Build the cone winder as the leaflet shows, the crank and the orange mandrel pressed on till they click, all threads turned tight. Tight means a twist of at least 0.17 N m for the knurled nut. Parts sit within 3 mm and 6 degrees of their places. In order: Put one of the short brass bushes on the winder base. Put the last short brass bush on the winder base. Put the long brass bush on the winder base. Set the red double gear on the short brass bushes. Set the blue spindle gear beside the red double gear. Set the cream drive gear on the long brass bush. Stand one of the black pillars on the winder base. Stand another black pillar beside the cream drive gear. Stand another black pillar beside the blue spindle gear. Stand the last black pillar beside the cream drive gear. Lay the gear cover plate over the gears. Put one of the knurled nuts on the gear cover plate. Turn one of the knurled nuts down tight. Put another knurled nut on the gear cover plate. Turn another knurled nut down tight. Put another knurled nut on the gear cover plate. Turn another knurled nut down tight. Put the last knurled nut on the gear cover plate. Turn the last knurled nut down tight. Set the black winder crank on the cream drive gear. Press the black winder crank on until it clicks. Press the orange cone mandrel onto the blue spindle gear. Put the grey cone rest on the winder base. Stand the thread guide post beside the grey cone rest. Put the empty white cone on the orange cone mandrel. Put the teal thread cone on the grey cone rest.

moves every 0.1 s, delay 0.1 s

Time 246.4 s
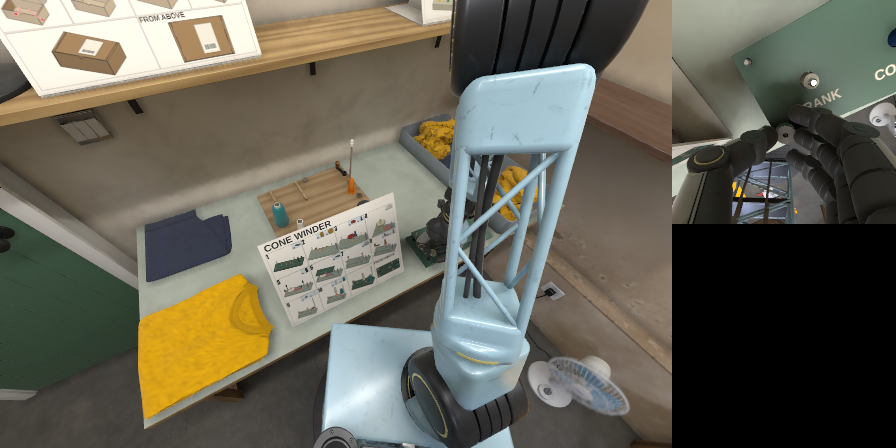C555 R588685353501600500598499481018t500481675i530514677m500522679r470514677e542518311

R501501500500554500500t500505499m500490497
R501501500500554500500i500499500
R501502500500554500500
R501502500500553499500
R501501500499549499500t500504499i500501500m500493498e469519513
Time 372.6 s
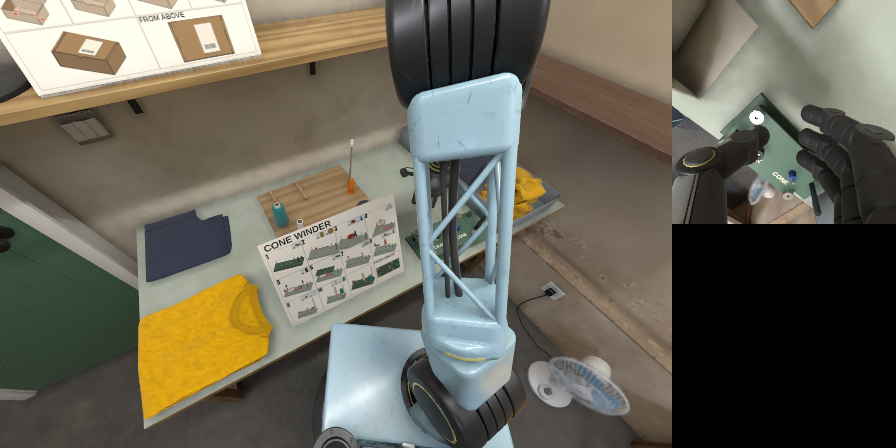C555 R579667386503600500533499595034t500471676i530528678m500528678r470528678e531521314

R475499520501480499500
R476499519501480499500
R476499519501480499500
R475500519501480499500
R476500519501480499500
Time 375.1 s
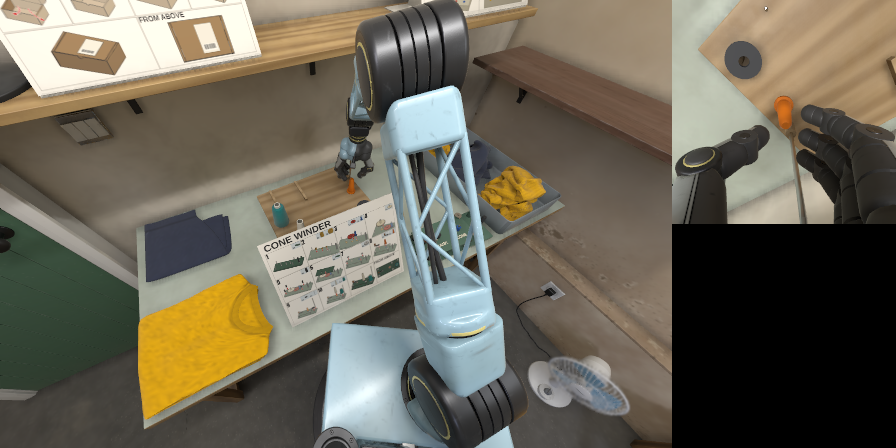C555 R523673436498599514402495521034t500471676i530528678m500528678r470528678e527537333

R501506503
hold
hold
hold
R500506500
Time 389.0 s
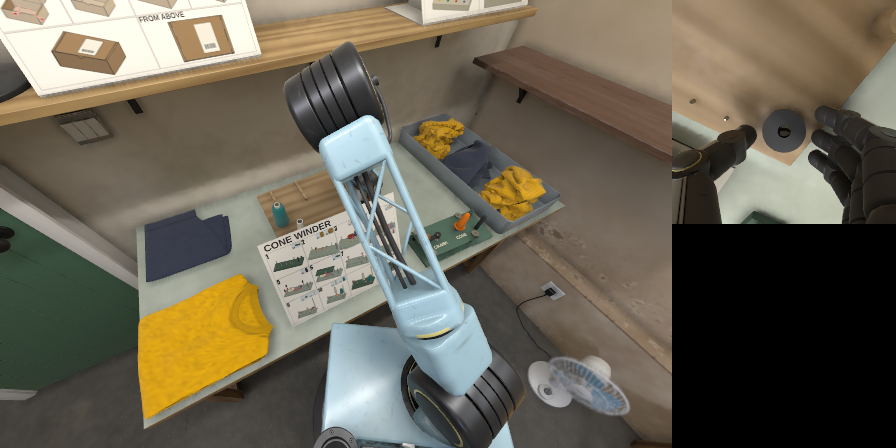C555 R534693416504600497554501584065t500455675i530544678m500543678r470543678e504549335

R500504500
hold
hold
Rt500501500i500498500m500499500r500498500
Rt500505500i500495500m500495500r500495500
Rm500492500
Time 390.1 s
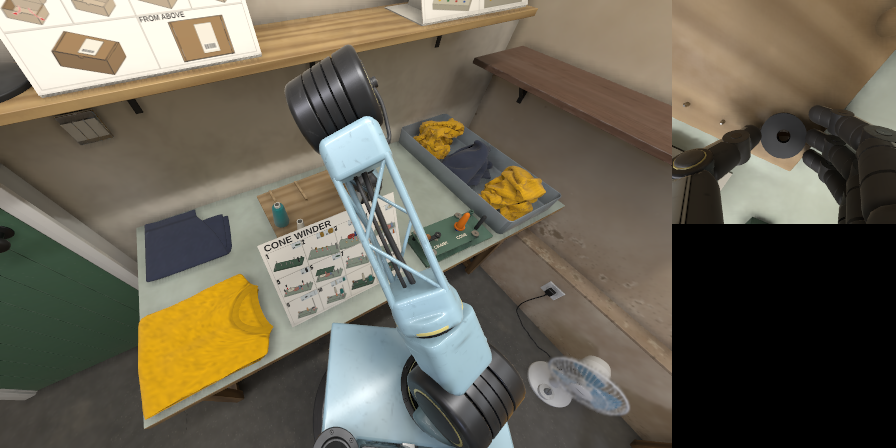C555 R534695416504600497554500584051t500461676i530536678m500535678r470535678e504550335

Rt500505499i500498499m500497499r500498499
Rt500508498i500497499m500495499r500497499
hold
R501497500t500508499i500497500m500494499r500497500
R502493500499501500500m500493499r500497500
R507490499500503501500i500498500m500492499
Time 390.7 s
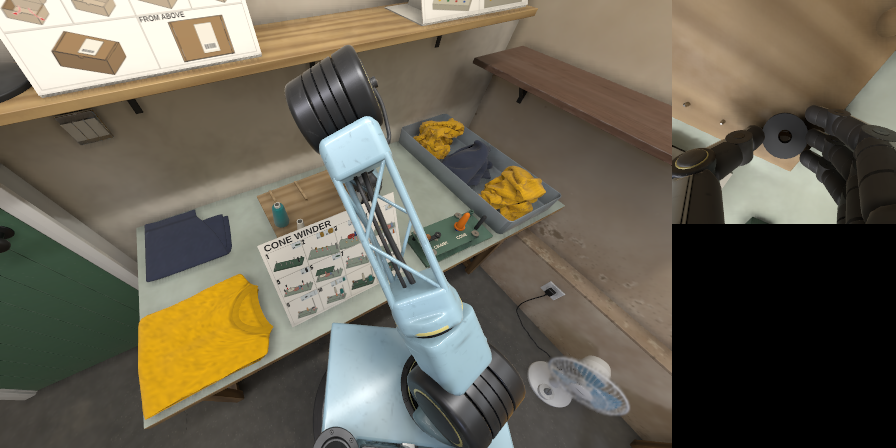C555 R535695416504600497554500584048t500465675i530532677m500536678r470532677e504550335

R514491499501506501500t500505499m500492499r500498500e505495498
R524491498501511502500t500503499m500493499r500500501e508495500
R530492497501515502500t500502500i500501500m500494499r500501500e512494502
R537492496502518502500t500501500r500502500
R541492496502519502500t500501500m500495499r500502500
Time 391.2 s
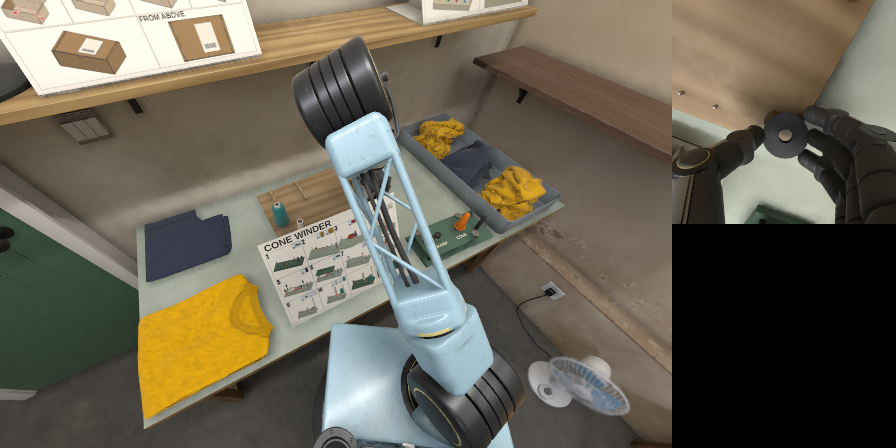C555 R543691415502600497566501575048t500465675i530531677m500536678r470530678e508547335

R541493496502519502500t500501500i500502500
R541493496502520502500t500501500i500502501
R541492496503520501500t500501500e515495503
R541492496503520501500e514496502
R541492495503519501500e514496502
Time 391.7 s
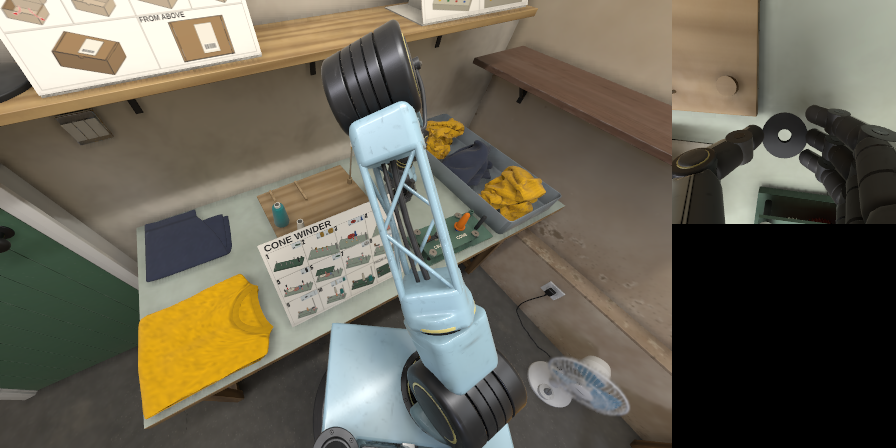C555 R564687413498600502588501548049t500464676i530533678m500536678r470531678e518544337

R541492494503519501500
R541492493503520500500
R540493492503520500500
R539493491503520500500t500501500m500497500
R539492488503519500500
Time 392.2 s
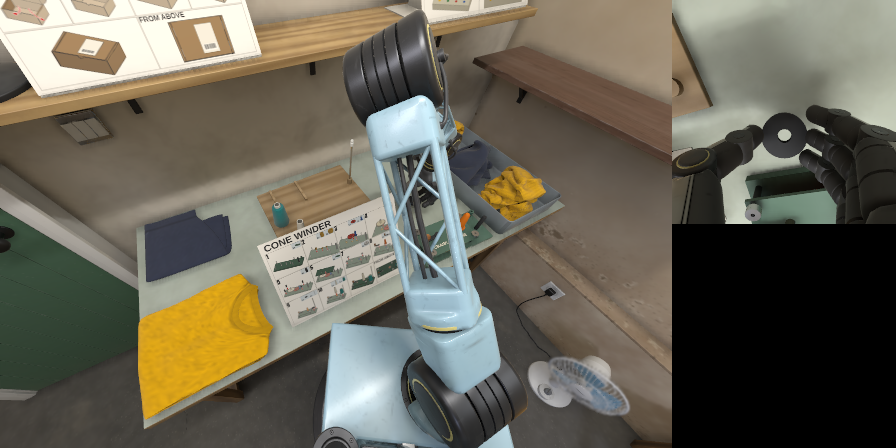C555 R585683410498600508599501514049t500464676i530533678m500535678r470531678e526541338

R538492488504519499500e509496500
R539492486504520499500e507497500
R538493485503520499500
R537492484503519499500
R537492483503519498500
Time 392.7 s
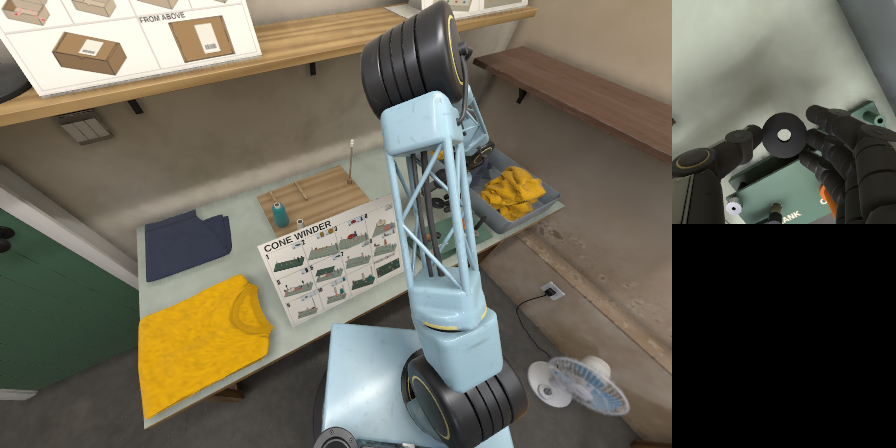C555 R605679403502599514598501478049t500463676i530533678m500535679r470531678e532539338

R536492483503520498500r500501501
R536493482502520498500
R536493482502520498500r500501500e503503504
R537493482502519497500e503505505
R536494483502519497500e503506506
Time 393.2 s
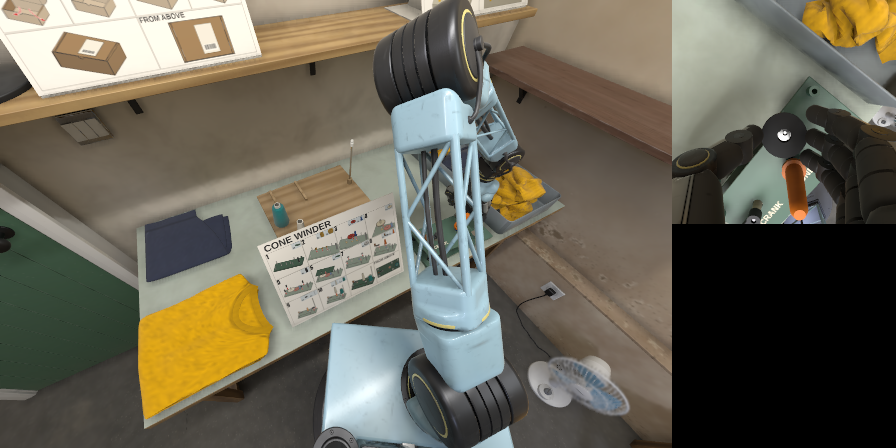C555 R624675394510598517584501446049t500463676i530533678m500535679r470532678e535538338

R531496485502517498500e503506507
R525497488502514498500e503506507
R519499491501509498500e503505506
R515502493500506499500
R508504496500503499500
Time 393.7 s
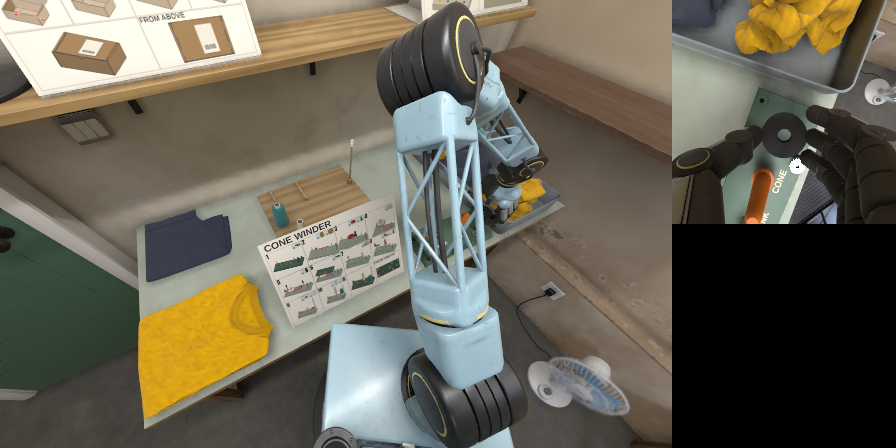C555 R639673387518597516566500425049t500463676i530533678m500535679r470532678e538541341

R503504499
R500502500
R500501500
hold
hold
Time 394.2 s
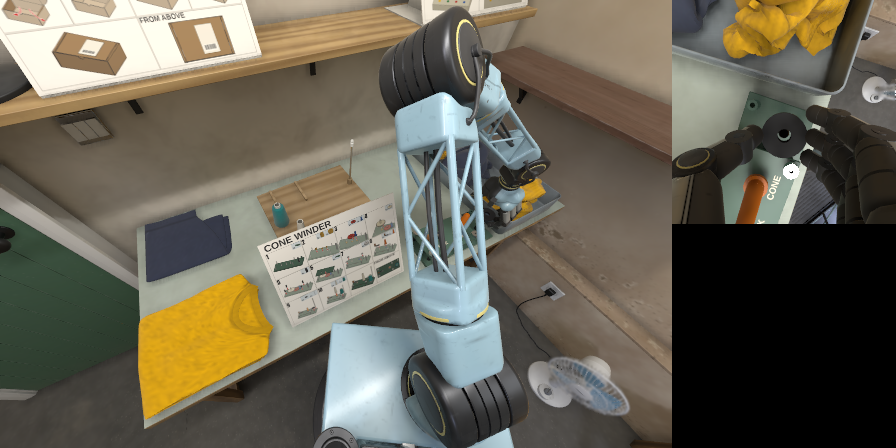C555 R642675385519597516564500423049t500463676i530533678m500535679r470532678e539542342

R499501500501500501500
R499503499
R500504499
R500505500
R500505500
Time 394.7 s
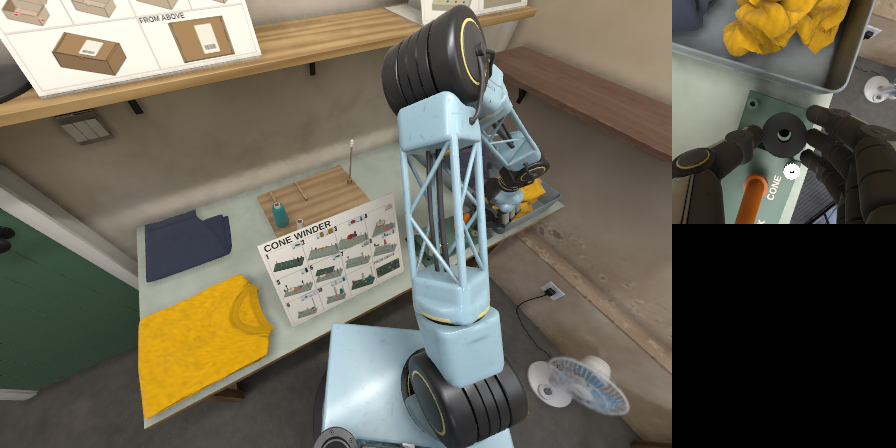C555 R641676385518597517564501423049t500463676i530533678m500535679r470532678e540542342

R500505500
R500505500
R500507500
R500510500
R500513500
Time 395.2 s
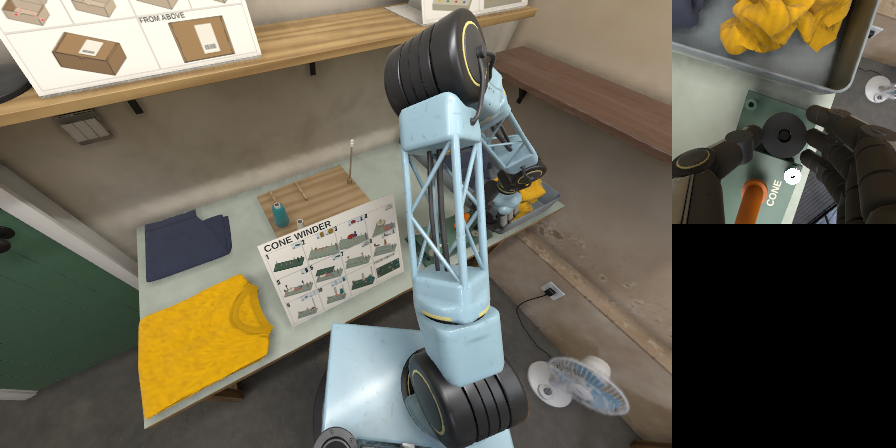C555 R641679385519597517564501423049t500463676i530533678m500535679r470532678e541543343

R500516500
R500519499
R500519499501500500500e507508507
R500517500
R500513499
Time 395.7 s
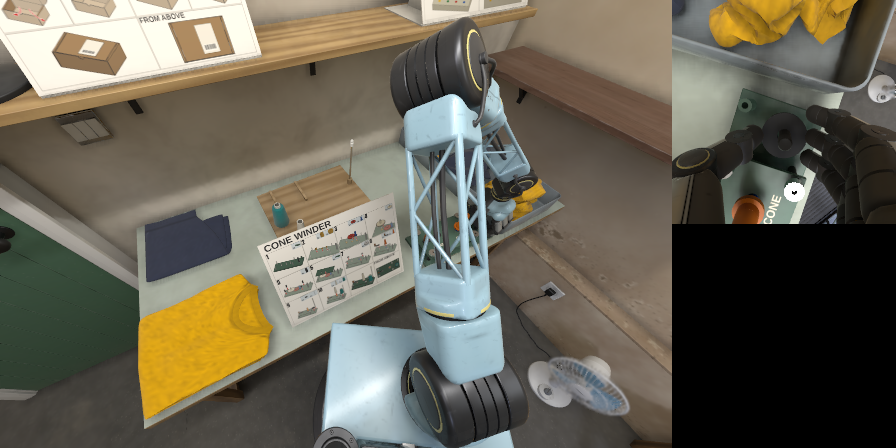C555 R641688385518597517564501423049t500463676i530533678m500535679r470532678e544546347

R500510500
R500507500
R500504500499500501500
R501504501496500505500
R502505502493500509500
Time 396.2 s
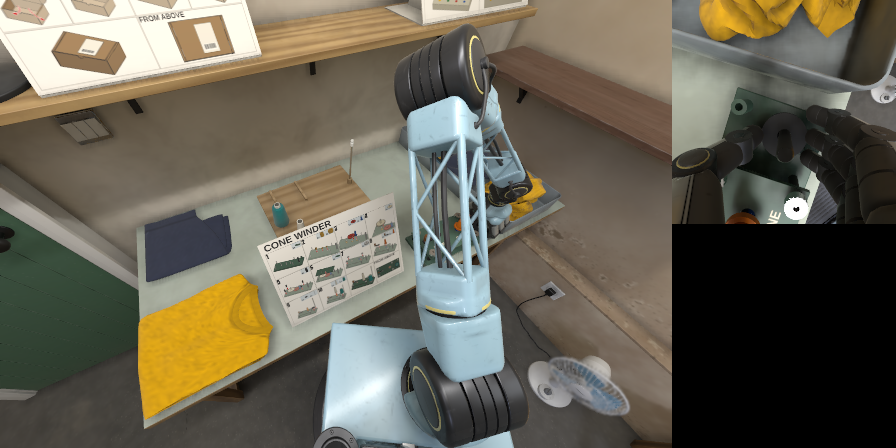C555 R641692385518597517564501423049t500463676i530533678m500535679r470532678e546548349

R502504501494500507500
hold
R499501500
hold
hold
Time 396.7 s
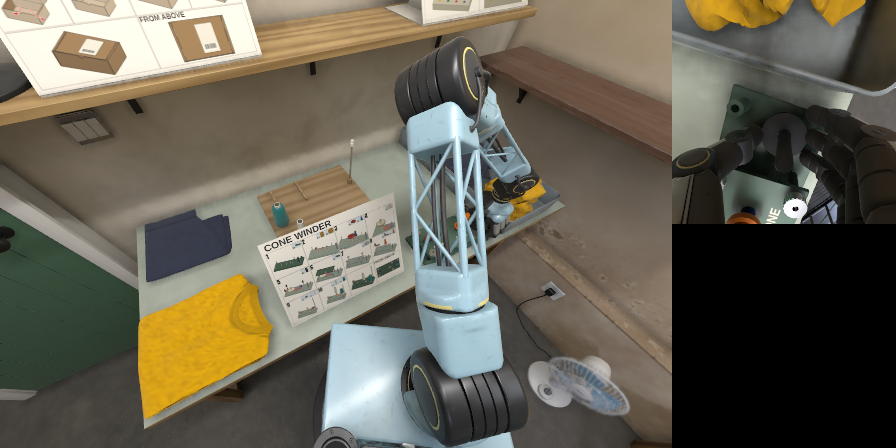C555 R642694386510599510564501423049t500463676i530533678m500535679r470532677e548553353

Rt500501500m500499500
Rt500499500m500501500
Ri500501500r500501500
Rt500498500i500502500m500501500r500502500
Rm500501500
Rt500496500i500504500m500503500r500505500
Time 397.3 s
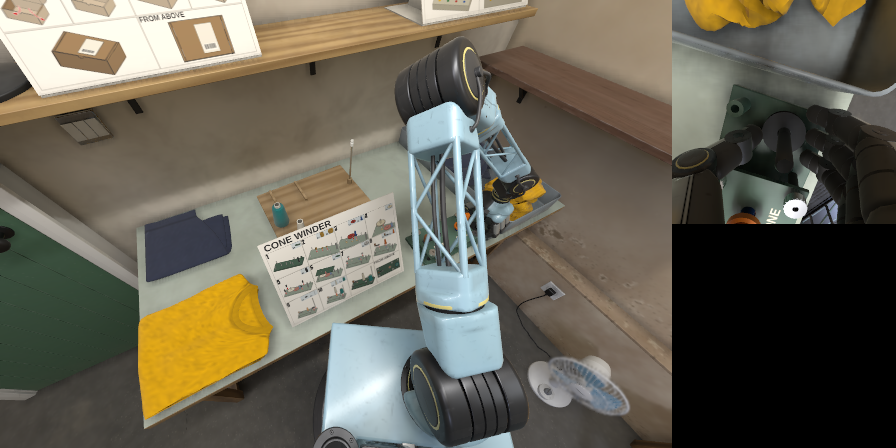C555 R642694386510599510564501423051t500462676i530534678m500537679r470532677e548553353

Rt500494500i500507500m500506500r500510501
Rr500512502
Rm500503500r500512502
Rr500511502
Rm500500499r500510501
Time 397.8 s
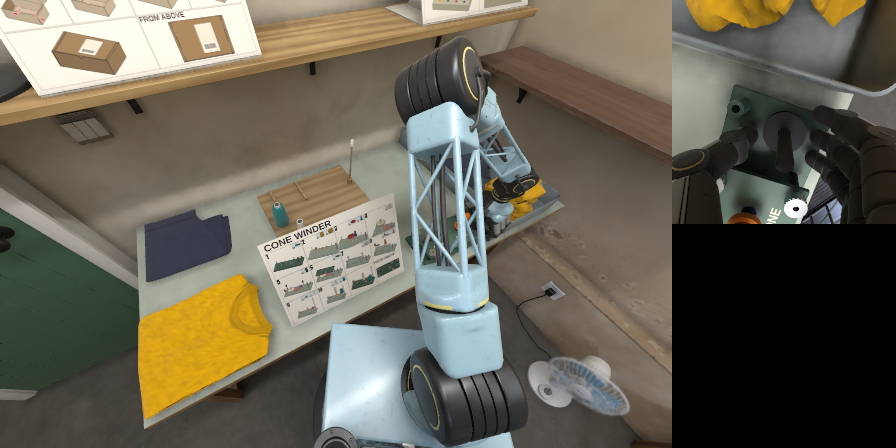C555 R642693386510599510564501423062t500457676i530541678m500542679r470540678e548553353

R500500500
R500493500
R500484500t500502500i500498500m500498500r500501501
R500472500t500506500i500495500m500495500r500492500
R499465501t500509500i500491500m500491500r500488500e489486487
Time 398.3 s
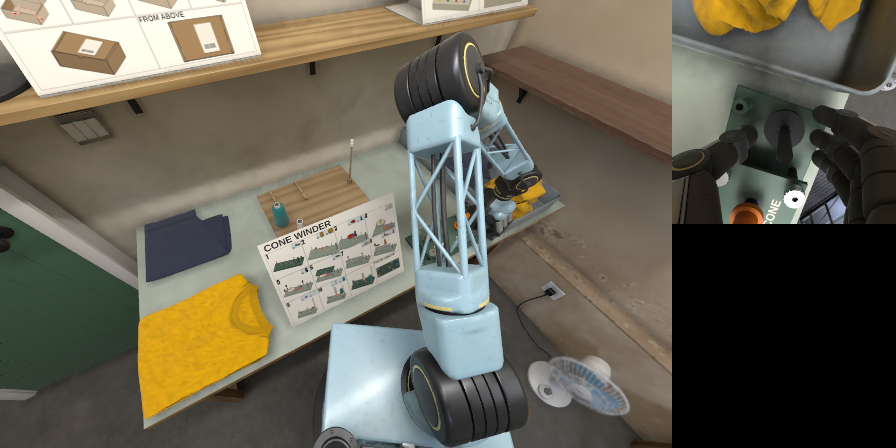C555 R642689386510599510564501423061t500457676i530541678m500541678r470547679e547551351

R495462506499500501500t500511499i500489500m500489500r500488499e484489489
R487465513497501502500t500512500i500488500m500488500r500489500
R476476523495502504500t500507500i500494500m500490500r500489500
R466488532494503505500t500505500i500495500m500495500r500489500
R460495538493503506500t500505500i500496500m500497500r500494500
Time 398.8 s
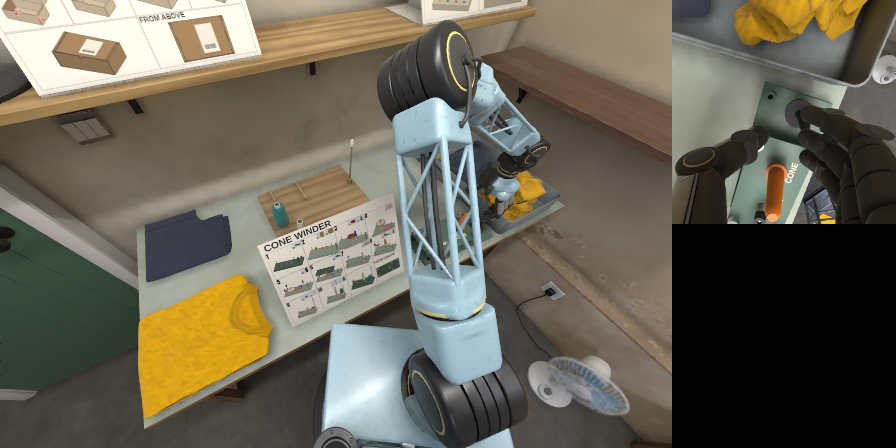C555 R634673392506600506563501422033t500470676i530527678m500526678r470530678e539547347

R459496539493503506500t500501500i500499500m500500501r500499500e483520512
R461496538493503506500t500504499i500498500m500498500r500499500e487520512
R461497538494503507500t500502500m500499500r500498500e492519512
R460497537494502507500t500503499i500498499m500498499r500498499e496517511
R460496537494502507500t500501500i500499500m500499500r500498500e498517511
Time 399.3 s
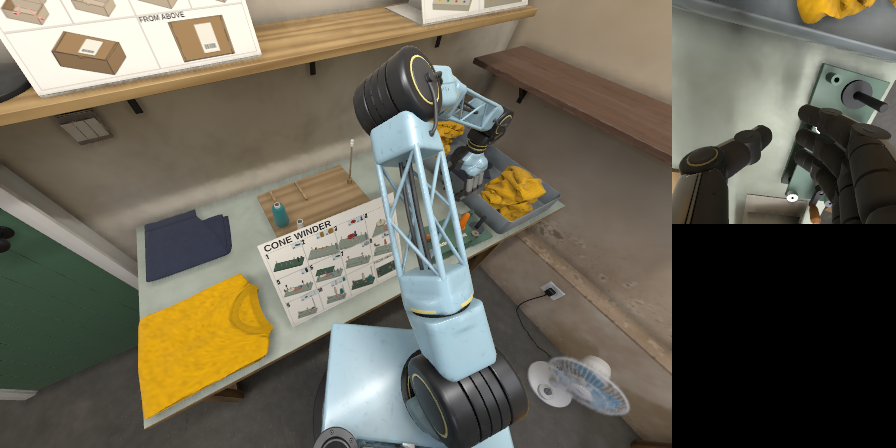C555 R614671412496600494558497419027t500474676i530524678m500524678r470525678e531556352

R459496536494503507500r500499500e500517511
R458496534494503508500e501517511
R456496532495503508500e502516511
R455496531495503508500e502516510
R454496529495503508500
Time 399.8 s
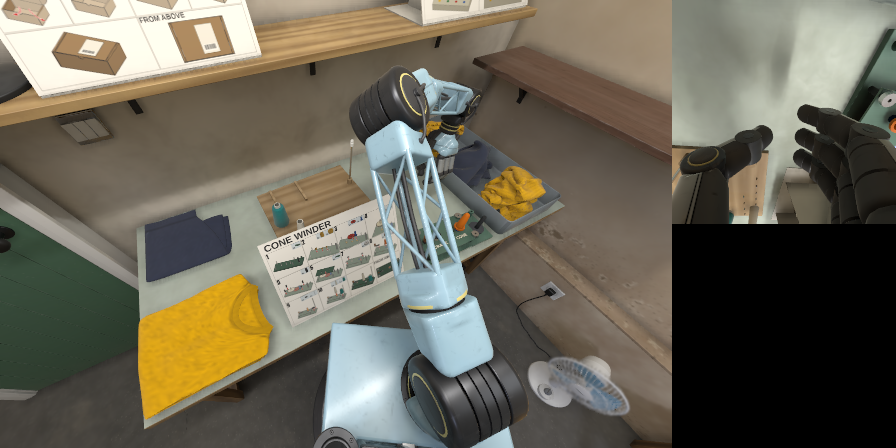C555 R592668429484597484554495416026t500475676i530524678m500523678r470523678e529565358

R454496527494503507500
R453496526494503507500
R452496525495503508500
R452497524495504509500e505518509
R452496523495504508500e505520510
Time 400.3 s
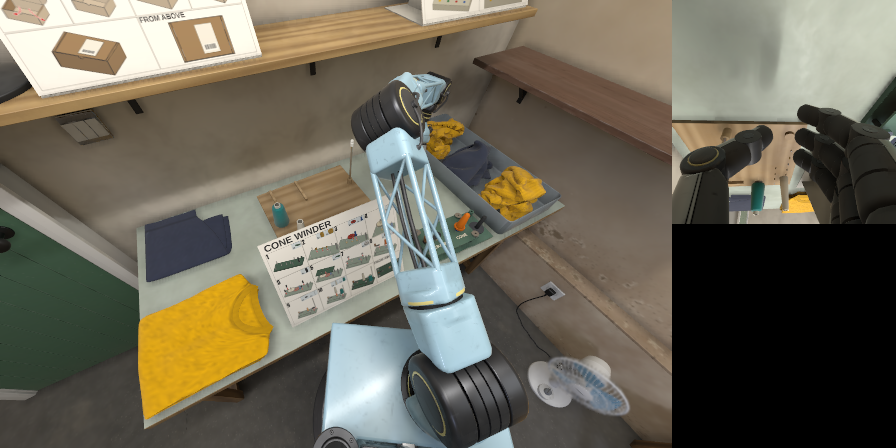C555 R567666443472593475551492414025t500475676i530524678m500523678r470523678e531573362

R451497523495503508500e507521511
R452496523495503508500e510521511
R458498520496503508500e511520511
R465500517497503507500e510518509
R474500513498502506500e509516508
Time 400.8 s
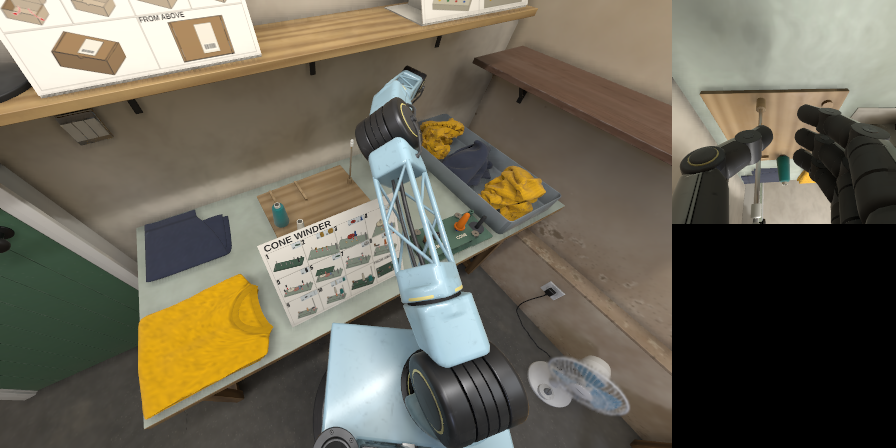C555 R543664454460586468548489413025t500475676i530524678m500523678r470523678e534584367

R481501510498502504500
R488503506
R494503503
hold
R500501501
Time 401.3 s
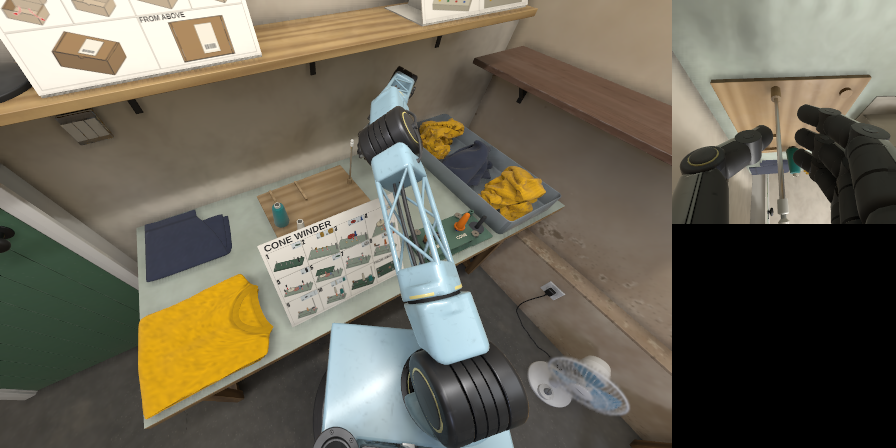C555 R535665458456584467546489412025t500475676i530524678m500523678r470523678e536590370

R500500500500500501500
hold
R499500500
R495500498
R489501495
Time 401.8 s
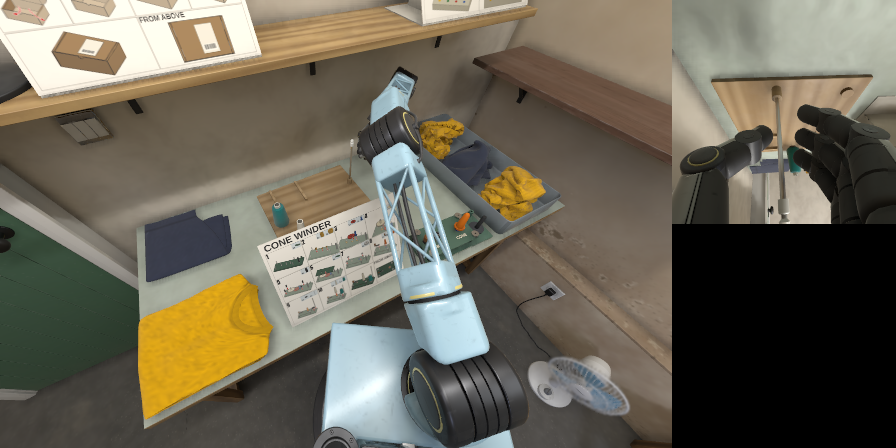C555 R535665458456583467546490412025t500475676i530524678m500523678r470523678e537590370

R480501491
R474502488
R476501489
R482500492
R490499496
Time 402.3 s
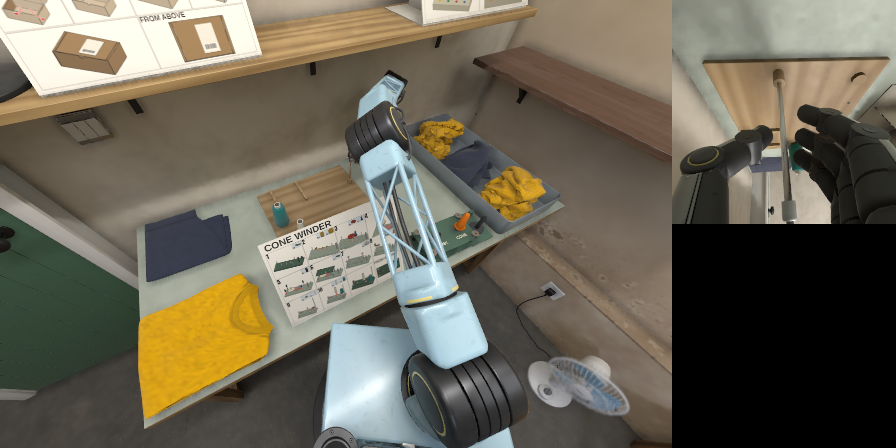C555 R525666453455583467546490412025t500475676i530524678m500523678r470523678e528585367

R495498497
hold
R500499500
hold
Rt500503500i500496500m500496500r500496500
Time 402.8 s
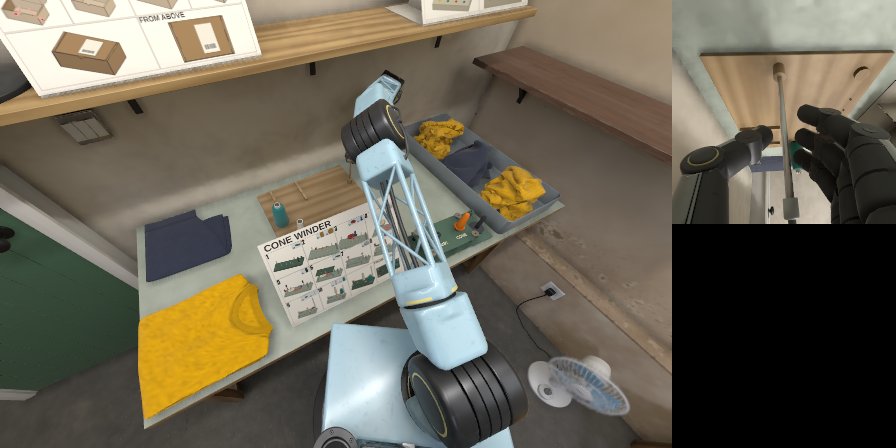C555 R522665452455583467546490412025t500475676i530524678m500523678r470523678e526584365

Rt500505500i500495500m500495500r500495500
Ri500495500m500495500r500495500
Rt500504500i500495500m500495500r500495500
Rt500504500i500495500m500495500r500495500
Rt500504500i500495500m500495500r500495500
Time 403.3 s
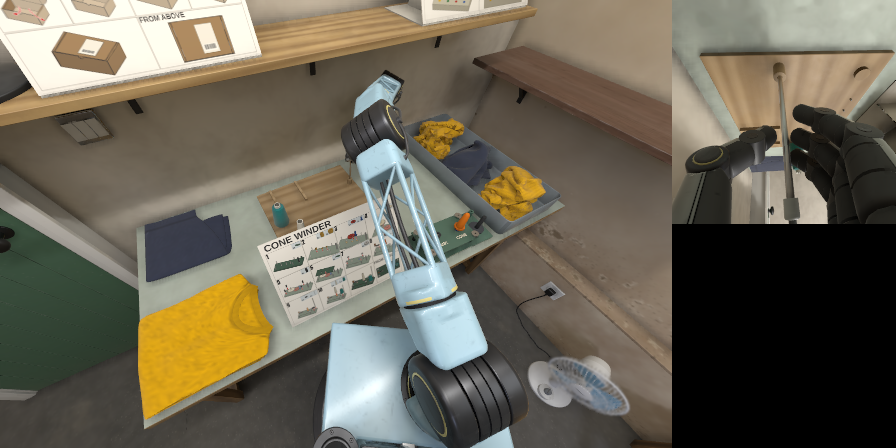C555 R522665452455583467546490412014t500480676i530518678m500517678r470517678e526584366

Rt500504500i500495500m500495500r500495500
Rt500504500i500495500m500495500r500495500
Rt500504500i500495500m500494500r500495500
Rt500499500i500494500m500499500r500495500
Rt500502499i500499499m500498499r500499499
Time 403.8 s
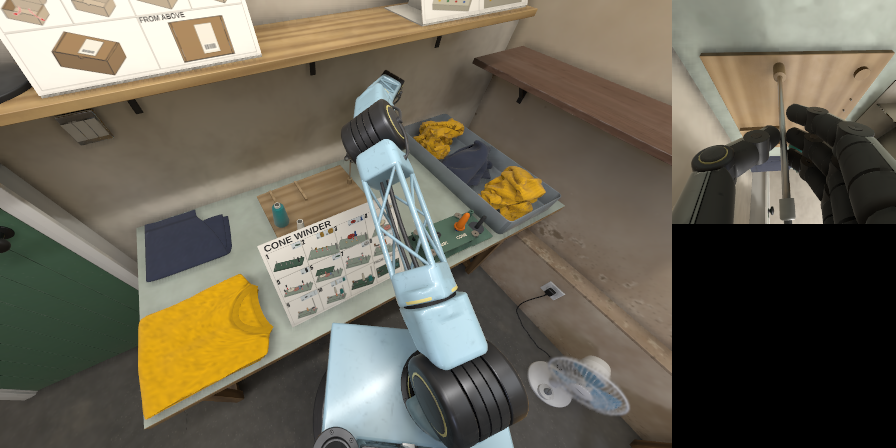C555 R522665452455583467546490412005t500484676i530510678m500512679r470510678e526584366

Rt500506498i500499499m500496498r500499499
Rt500510496i500498498m500494497r500498498
hold
R500498500i500497499m500492497r500497499
R500495500
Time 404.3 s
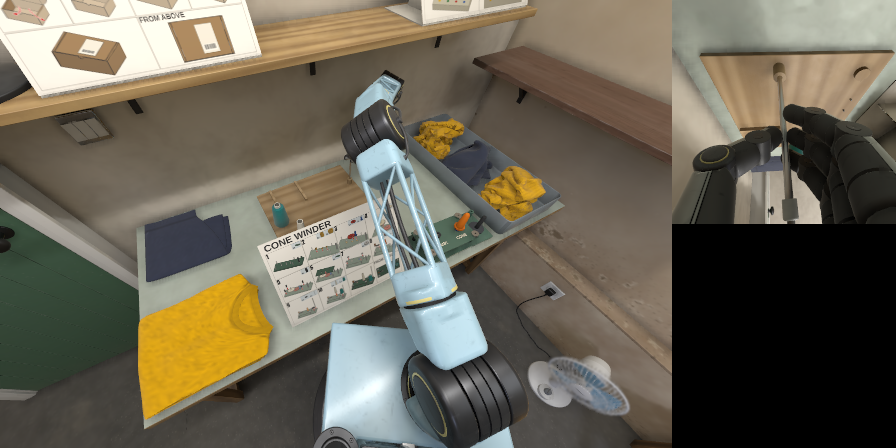C555 R522665452455583467546490412003t500486675i530507677m500513679r470507676e526584365

R500488500
R500479499e499492496
R509476496501499500500e500489496
R523482490500496500500
R538490485500493501500
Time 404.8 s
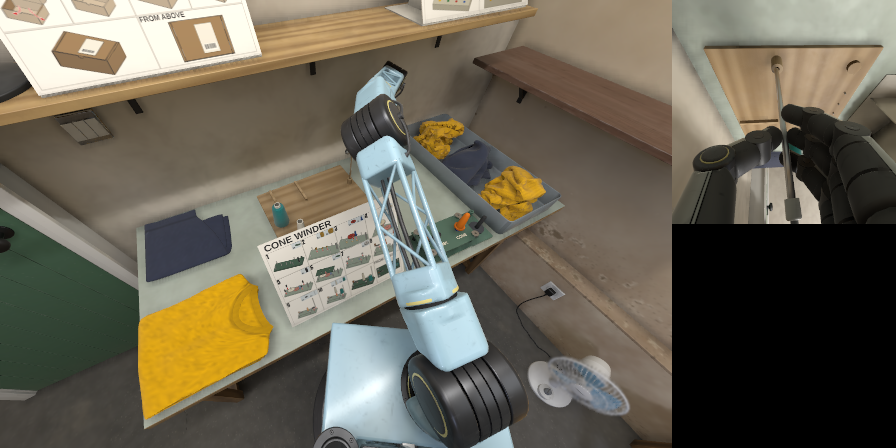C555 R525657451456584467547490412003t500486675i530505676m500513679r470506676e526581364

R548495481500491501500e521484498
R552496479500490500500e523484499
R553496478499490499500
R553497478499490499500
R553497478500490500500
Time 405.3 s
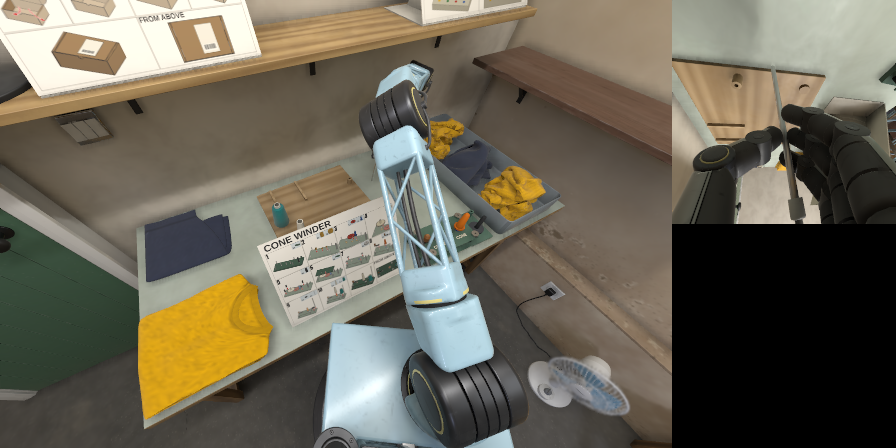C555 R550655441461583460560490421003t500487675i530505676m500513679r470505676e534573363

R554497478500490500500
R553498478499490499500e514497501
R553497479499489499500t500506498m500490496e514498501
R553497478500489499500e515496500
R554497478500490500500e517496499
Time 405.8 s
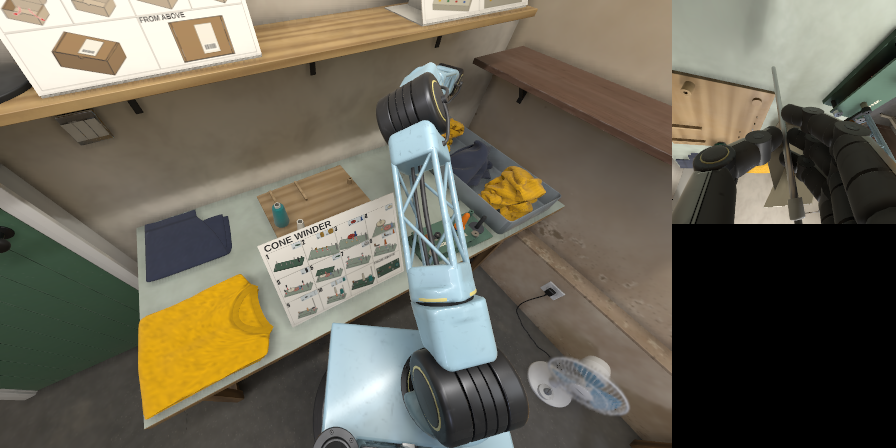C555 R577654429469583454574491433003t500487675i530505676m500513679r470505676e543570362

R553497478499490500500
R553498478499490499500
R553498478500490499500
R553497478500490499500
R553497479500489499500
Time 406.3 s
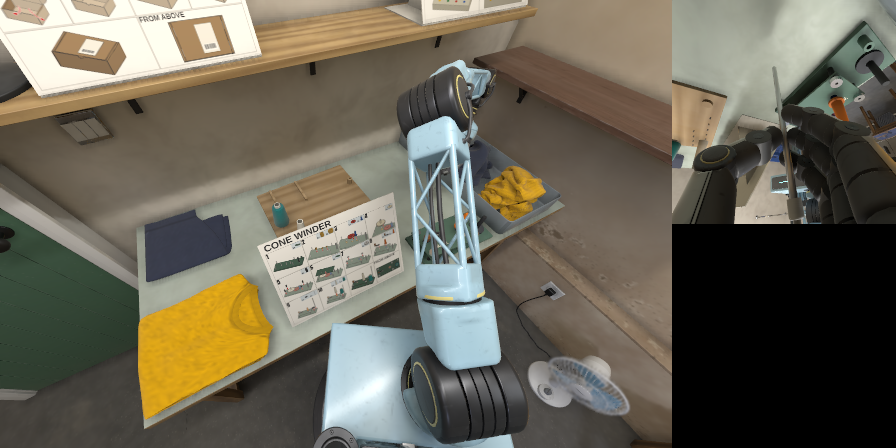C555 R605652417477583450584491447003t500487675i530505676m500513679r470505676e553567362

R553497478500489499500e517499500
R553497478500490499500e517500500
R549499480500491499500
R542500483500492499500
R532502487500493500500
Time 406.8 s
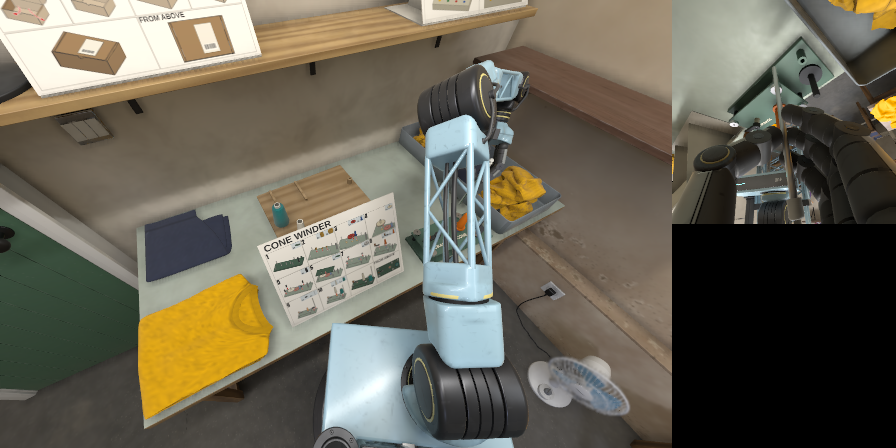C555 R631651406486583447592490462003t500487675i530505676m500513679r470505676e563566361

R523503490
R514505494500498499500
R506505497
hold
R500501500
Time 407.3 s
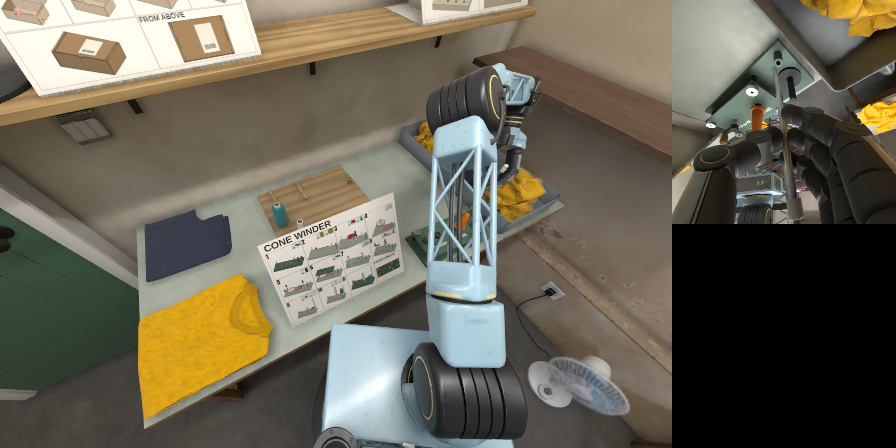C555 R640653402489583446594490467003t500487675i530505676m500513679r470505676e567566361

hold
R500500500m500489496
hold
R500500500499499500500
R500500500499499499500
R499500501499498498500
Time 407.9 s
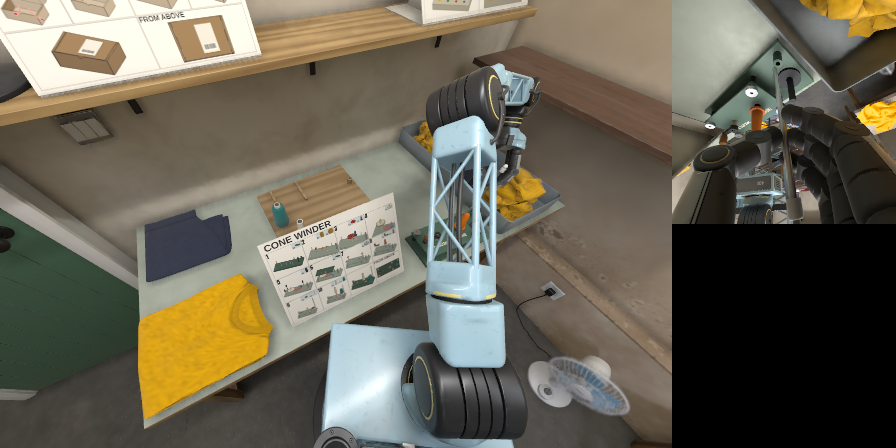C555 R640653402490583445594490467003t500486675i530505676m500513679r470505676e567567362

R499499501499498497500
R499500502499497497500
R499500502499497497500
R499500501499498498500
R499500501
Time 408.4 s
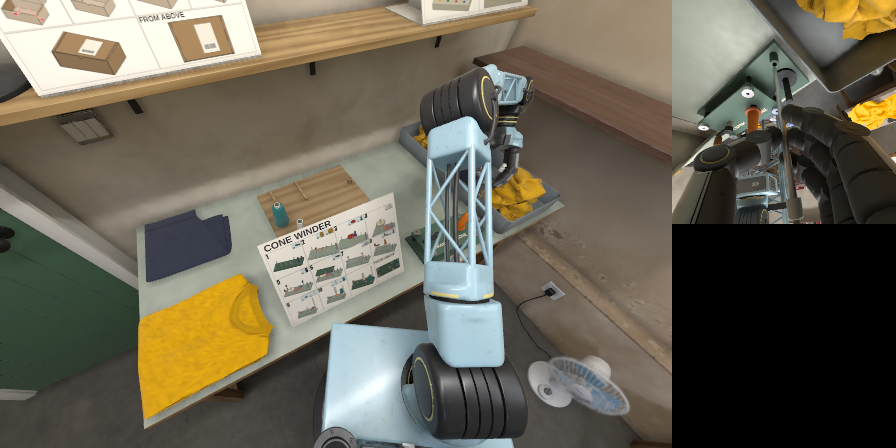C555 R640654403496583444595485471003t500486675i530505676m500513679r470505676e564567362

hold
hold
hold
R500502500
R501504499
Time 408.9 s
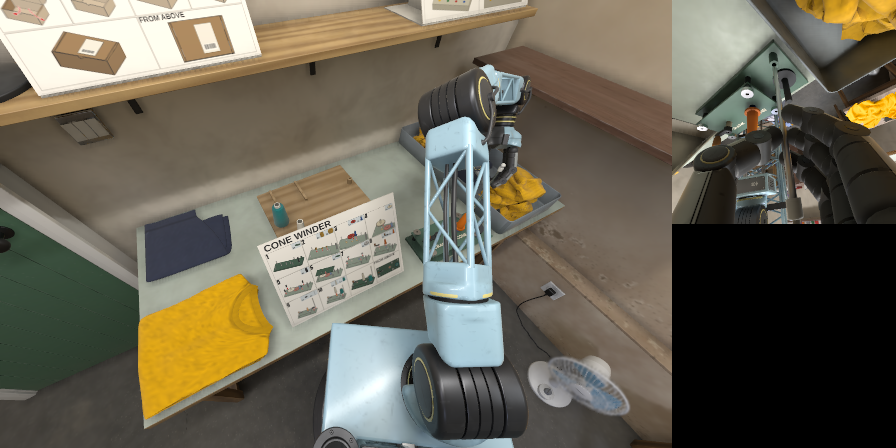C555 R640654403497582443595484472003t500486675i530505676m500513679r470505676e564568362

R501504499
R500503499
R500502500
R500502500
R500503500t500505498m500488495
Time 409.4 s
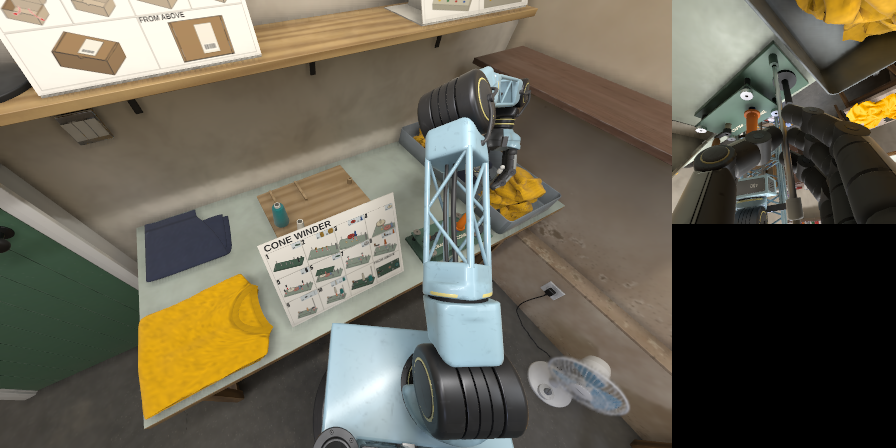C555 R640655403497582443595484472003t500486675i530505676m500513679r470505676e564568363

R500503500
R500503500
R500503500
hold
hold
